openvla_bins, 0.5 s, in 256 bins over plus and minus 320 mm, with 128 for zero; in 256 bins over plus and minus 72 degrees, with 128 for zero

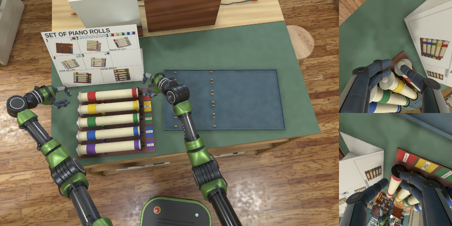R -112 -124 1181, -54 7 84, 34 93 14, 25, tips 0 -24 145, 12 17 146, -12 17 146. L -496 -72 1198, 39 6 92, 50 -85 -15, 19, tips 0 19 146, 12 -17 146, -12 -16 147. Base. Camera 1194, 0 -30 -95

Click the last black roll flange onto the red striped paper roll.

131 144 136 106 118 132 29 128 129 128 128 128 128 128 128 128 128 127 127 128 128 128 35 128 128 128 128 128 128 128 128 128 128 128 128
